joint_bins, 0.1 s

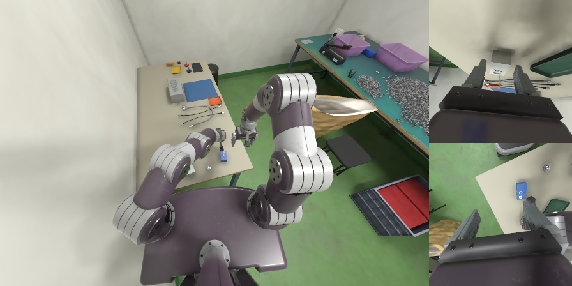R joints 1 16 38 100 0 27 -1, 407 -195 226, 0 0 -100, 0 100 0, 94. L joints -33 72 40 28 -67 19 91, 594 -81 42, 58 -2 -82, 4 100 1, 60. Torso joints 835. Camera 11 -7 896, 52 -4 -85, -9 -100 0

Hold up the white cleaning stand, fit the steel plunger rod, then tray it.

128 128 128 128 128 128 128 255 128 134 124 126 129 128 126 163 128
